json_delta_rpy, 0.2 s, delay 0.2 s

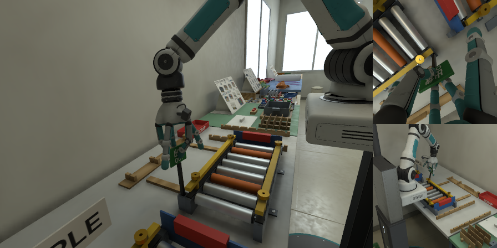R 476 352 174, -11 15 -98, 99 0 -11, 3, tips 0 -8 146, 96 -31 142, 5 8 147, -6 8 147, -89 -29 145. Base. Camera 192 740 421, 51 -80 -31, -85 -51 -8

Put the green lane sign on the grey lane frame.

{"arm": {"position": {"x": -5.1, "y": 5.2, "z": -2.1}, "rotation": {"roll": -2.3, "pitch": -2.4, "yaw": -0.1}, "grip": 0.00}}
